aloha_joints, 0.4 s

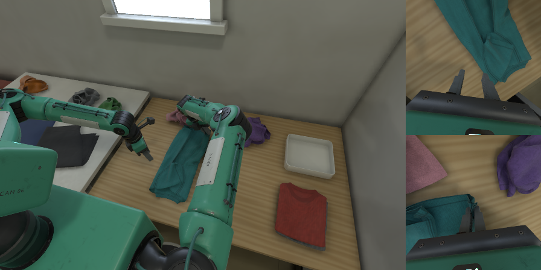R joints 89 1 -124 55 90 -75 59, 728 -84 42, 11 -38 -92, -6 -93 37, 6. L joints 88 41 -105 119 80 -64 34, 486 111 113, 5 -21 -98, -71 -69 11, 38. Torso joints 626. Base. Camera 59 -304 871, 60 22 -77, 28 -96 -5
[1.537, 0.724, -1.838, 2.077, 1.389, -1.119, 0.591, 0.34, 1.550, 0.024, -2.170, 0.964, 1.571, -1.312, 1.030, 0.05, 0.626, 0.000, 0.000, 0.000]

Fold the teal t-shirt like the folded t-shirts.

[1.537, 0.724, -1.838, 2.077, 1.389, -1.118, 0.591, 0.34, 1.501, -0.067, -2.173, 0.879, 1.461, -1.418, 1.092, 0.07, 0.626, 0.000, 0.000, 0.000]
